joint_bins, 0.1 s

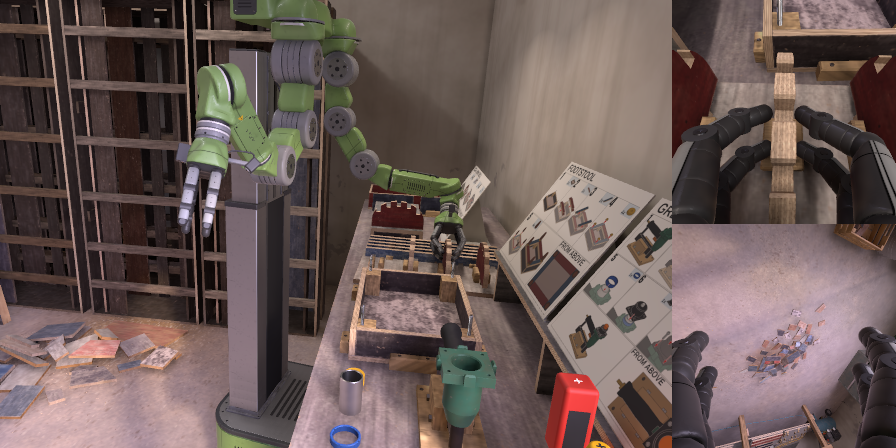R joints 88 4 48 79 51 -135 22, 106 -723 337, 2 -42 -91, 51 -78 37, 126, tips 18 -74 147, 18 74 147, -18 74 147, -18 -74 147. L joints 6 2 19 62 81 -103 28, 501 50 87, 8 -74 -67, -99 -11 0, 18, tips 18 16 146, 18 -18 146, -18 -17 146, -18 18 146. Torso joints 829. Base. Camera 556 -1409 571, -27 92 -27, 96 29 4

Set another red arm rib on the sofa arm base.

128 128 128 128 128 128 128 255 128 128 128 128 128 128 128 128 128 128 128 128 128 128 128 128 128 128 128 23 128 127 128 128 129 128 128 129 128 128 127 128 128 128 128 128
